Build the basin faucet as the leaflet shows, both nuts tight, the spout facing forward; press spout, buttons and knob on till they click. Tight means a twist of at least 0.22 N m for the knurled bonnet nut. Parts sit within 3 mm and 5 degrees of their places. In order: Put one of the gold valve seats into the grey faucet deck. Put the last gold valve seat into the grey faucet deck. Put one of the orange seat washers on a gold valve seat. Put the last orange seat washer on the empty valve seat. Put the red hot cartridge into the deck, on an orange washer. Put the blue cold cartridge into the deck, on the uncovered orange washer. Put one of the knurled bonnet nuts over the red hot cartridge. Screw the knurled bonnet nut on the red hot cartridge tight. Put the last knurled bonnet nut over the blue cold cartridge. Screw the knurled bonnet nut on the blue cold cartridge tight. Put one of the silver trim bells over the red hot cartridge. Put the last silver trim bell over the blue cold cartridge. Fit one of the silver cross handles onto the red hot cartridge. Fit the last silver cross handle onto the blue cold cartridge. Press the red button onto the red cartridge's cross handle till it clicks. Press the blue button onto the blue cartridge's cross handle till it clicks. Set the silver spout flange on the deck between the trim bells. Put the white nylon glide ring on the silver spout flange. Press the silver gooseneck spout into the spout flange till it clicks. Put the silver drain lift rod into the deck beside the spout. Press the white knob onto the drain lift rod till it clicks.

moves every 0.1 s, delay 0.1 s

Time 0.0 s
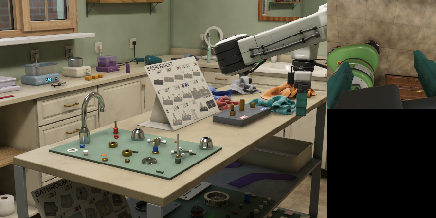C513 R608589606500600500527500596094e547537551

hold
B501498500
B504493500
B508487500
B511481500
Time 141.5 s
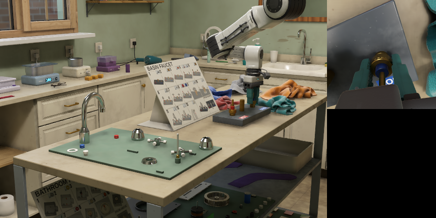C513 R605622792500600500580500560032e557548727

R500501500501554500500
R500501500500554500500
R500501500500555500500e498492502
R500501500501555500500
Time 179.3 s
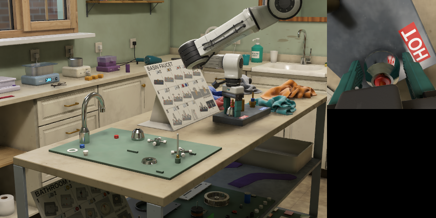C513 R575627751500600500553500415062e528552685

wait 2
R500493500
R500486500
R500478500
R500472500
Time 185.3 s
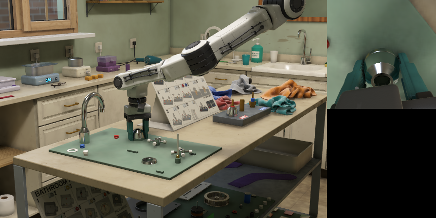C513 R475633680500600500592500538051e529548624

R503483503
R511478509500502500500
R520477517500504500500
R529478525500507500500
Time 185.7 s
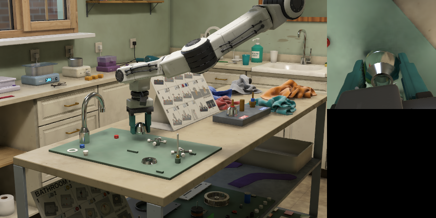C513 R478626683500600500593500536051e529546622

R535481530500509500500e496493501
R538484532500511499500e494494506
R539486533500512499500e494497509
R539488534500512499500e493498513
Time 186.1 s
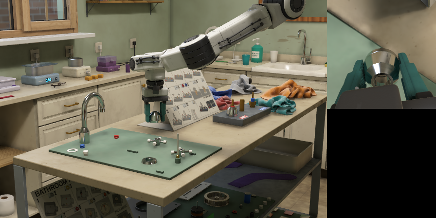C513 R493618696500600500597500523051e527543622

R539488534500512500500
R540489533500512500500
R540490533500512500500
R540490534500513499500
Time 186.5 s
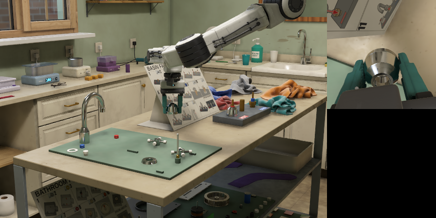C513 R510614710500600500600500505051e524543629

R540490534500513499500e491499530
R540490534500512500500e491498533
R539490534500512500500e493500536
R539491534500512500500e495502538
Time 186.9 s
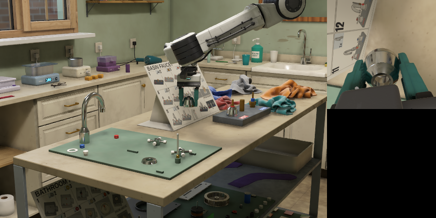C513 R527610725500600500599500486051e520543641

R540492534500512500500e496500541
R540491534501513500500e498499543
R540491534501513499500e500499544
R540492534500512499500
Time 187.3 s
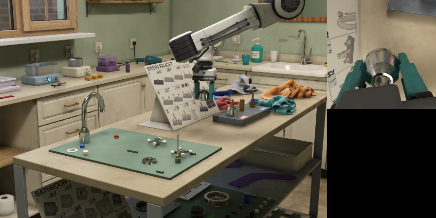C513 R545606740500600500594500467051e519543659

R540492534500512500500
R540492534500512500500
R540493534500512500500
R539494534500512500500
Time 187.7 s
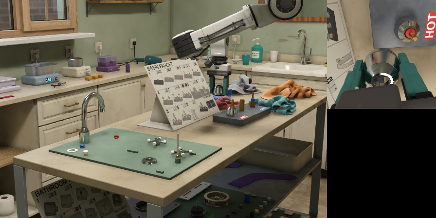C513 R562603755500600499587500451051e521543680

R540494534501513500500e517494547
R540494534501513500500e519491546
R540494534501512500500
R540495534501512500500
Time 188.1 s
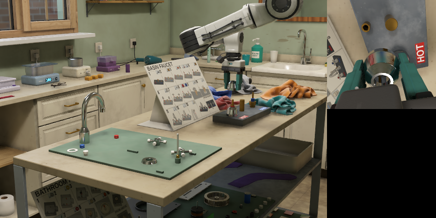C513 R579601770500600500576500435051e529540701

R540496533500512500500
R539498533500512500500
R538501533501512500500
R534505529501510500500e531496530
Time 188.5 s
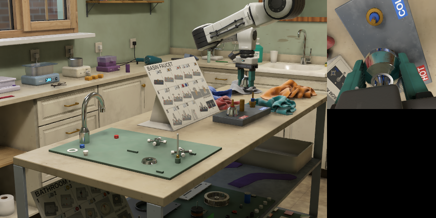C513 R597600785500600499563500422051e542538720

R528509523501508500500e527497523
R517512515501506500500
R507513507
R502508502500501500500
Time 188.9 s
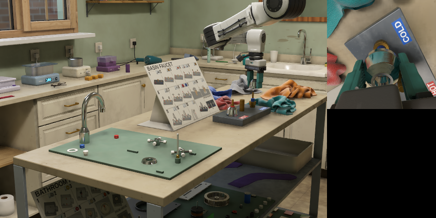C513 R607604793500600500554500416051e554538730

hold
R500500500
hold
hold
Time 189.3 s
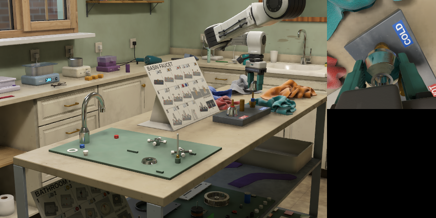C513 R607606794500600500553500415051e555539730

R500499500
R499500499
R497502498
R495503497
R495503497
R496507498
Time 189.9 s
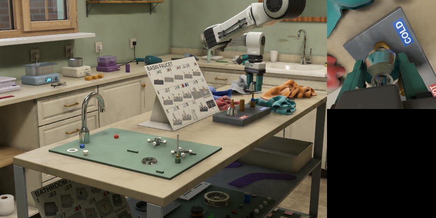C513 R606607793500600500553500415051e554539729

R498514499
R499519499
R500522499
R500522500
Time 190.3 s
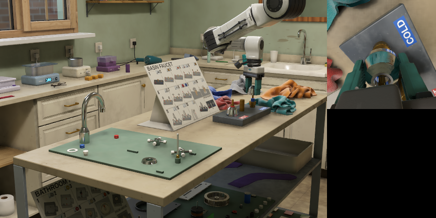C513 R605612792500600500553500415051e554542728

R500520500
R500516500
R500511500e502502500
R501507500
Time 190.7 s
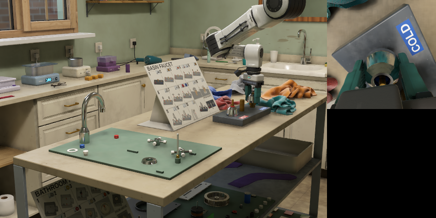C513 R605621792500600500553500415051e557547727

R500504500
R500503499
R500503500
R500503500
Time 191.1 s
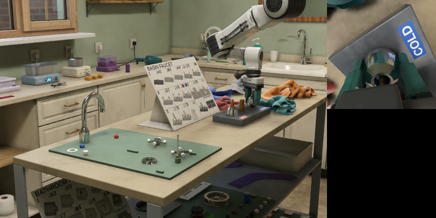C513 R605624792500600500553500415051e557547727

R500503500
R500503500
R500503500
R500503500
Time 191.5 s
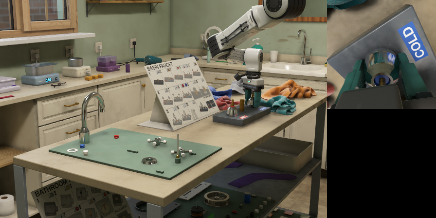C513 R605626792500600500553500415051e558548727

R500502500
R500501500
hold
hold
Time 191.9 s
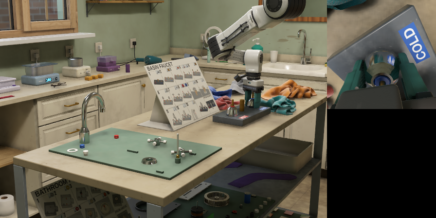C513 R605627792500600500553500415051e558548727

hold
R500500499500500500511
hold
hold
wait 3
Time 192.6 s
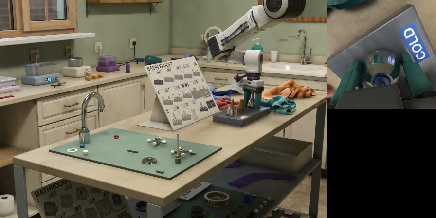C513 R605627792500600500553500415062e558549727

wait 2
R500493500
R500486500
R500478501
R501472500
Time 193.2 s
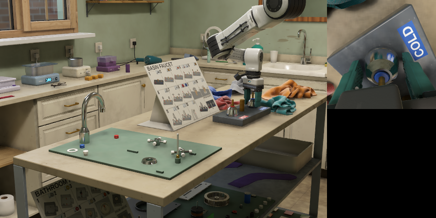C513 R605624792500600500553500415062e557547727

R501466500e491484503
R499463499500500500523e489481503
R495464495e487484499
R491469489500499500500e483487493
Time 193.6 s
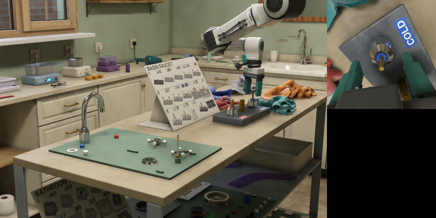C513 R605610792500600500553500415062e553541728

R482477478500497500500e475492484
R474485469499496500500e469498473
R468492463499495500500e466502465
R466497460499494500500e467503461
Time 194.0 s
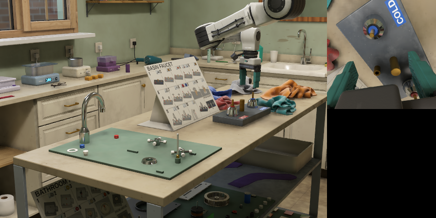C513 R597600783500600501556501417083e543538721

R466500459500494500500e469505457
R466502459500494500500e471504454
R465504459499493500500
R465504459499493500500
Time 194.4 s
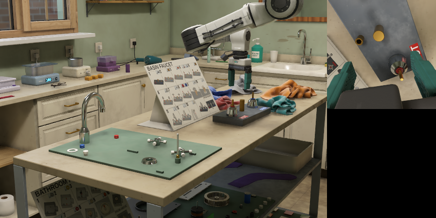C513 R582599766500600501564501423085e529539702

R466504459499493500500
R466505459499493500500
R465505459499494500500e486498446
R465505459500494500500e489495445
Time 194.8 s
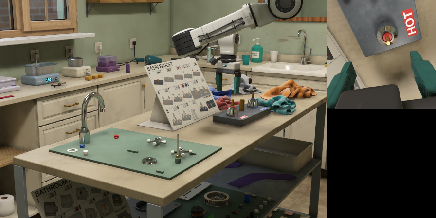C513 R567601748500600500571500430085e520541680

R466505460500493500500e493496445
R466506460499493500500e497497446
R466506460499494500500e500495446
R466506459500494500500e503492445
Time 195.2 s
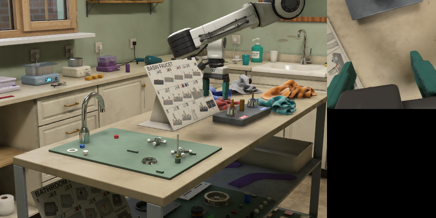C513 R552604730500600500578500437085e517539656

R465505459500493500500
R465506460500493500500
R466507460499494500500
R466507460499494500500
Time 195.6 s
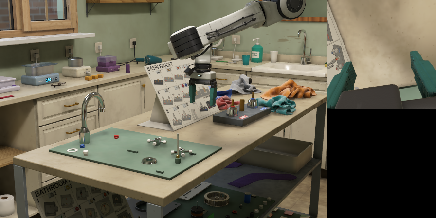C513 R537606713500600501584500445085e520536632

R466507460500493500500
R466507459500493500500
R466507459500493501500e516491467
R466508460500493501500
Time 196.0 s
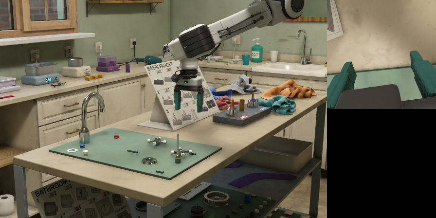C513 R522610695501600500589500454085e527534614

R466509460500494500500
R466510460500494500500
R467512461500493500500
R468514463500494500500
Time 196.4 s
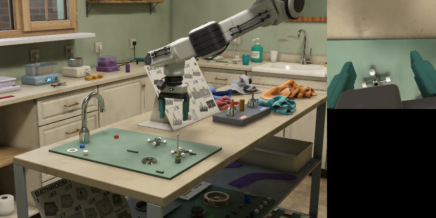C513 R507614678500600500593500463085e534532603

R472516467499495501500e508502492
R478518474499495501500e505503496
R487518484
R494515493500498500500
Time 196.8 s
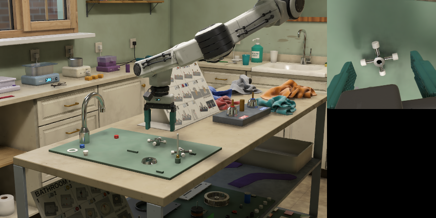C513 R495621663500600500596500471085e538533599

R498508498
hold
R500500500
hold
hold
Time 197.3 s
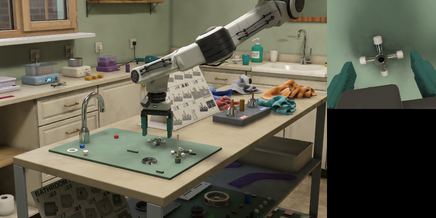C513 R494625661500600500596500472085e539536599

hold
R500506500500501500500
R500511500
R500511500
R500508500
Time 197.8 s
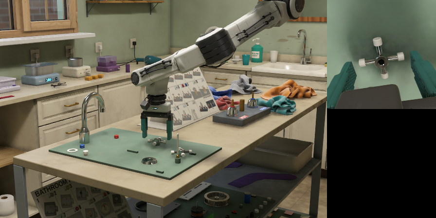C513 R494628661500600500596500472085e539537600

R500508500
R500508500
R500506500
R500504500
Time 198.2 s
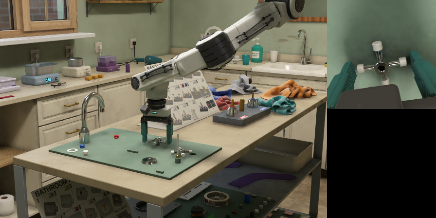C513 R493631661500600500596500472085e539539601

hold
hold
R501499500500500500480
hold
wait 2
